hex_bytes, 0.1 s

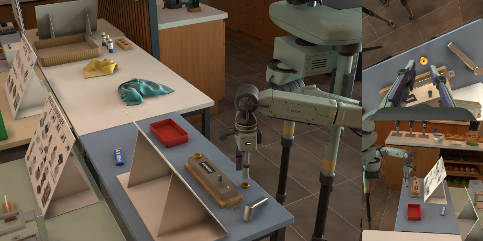R 170 752 1062, 0 100 0, 5 0 -100, 34. Base. Camera 1621, -2 47 88, 100 4 0

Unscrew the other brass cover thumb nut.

78E7CE7738027FEAC0B79800800800
